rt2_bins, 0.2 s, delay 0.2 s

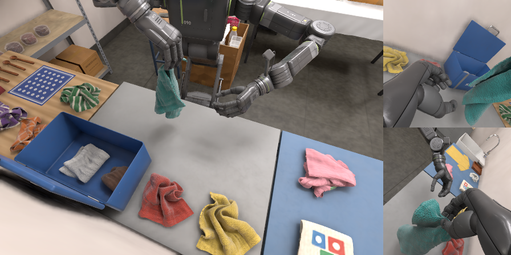R 539 29 1173, 0 0 -100, 8 100 0, 1, tips 16 42 123, 20 58 126, 4 57 125, -13 51 122, -28 54 109. L 535 191 1037, 0 -92 -39, -100 0 0, 31, tips 15 -24 125, 21 -70 126, 4 -70 126, -13 -71 122, -28 -73 109. Base. Camera 969 207 1514, -53 -14 -84, -25 97 0

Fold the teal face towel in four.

0 128 127 127 128 128 137 255 128 128 128 128 128 128 128 128 128 128 128 128 128 128 128 129 128 130 129 128 128 172 128 128 128 128 128 128 128 128 128 128 128 128 128 128 128 128 128 128
